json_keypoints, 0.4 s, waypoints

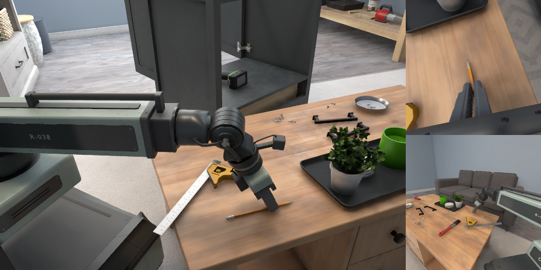R 293 -583 441, 29 -31 -91, -72 -69 1, 7. Camera -276 -731 994, 74 42 -52, 47 -88 -5
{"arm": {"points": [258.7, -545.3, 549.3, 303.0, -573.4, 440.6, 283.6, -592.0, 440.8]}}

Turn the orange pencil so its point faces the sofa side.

{"arm": {"points": [259.0, -544.8, 560.8, 300.9, -575.3, 452.1, 286.5, -589.1, 452.3]}}
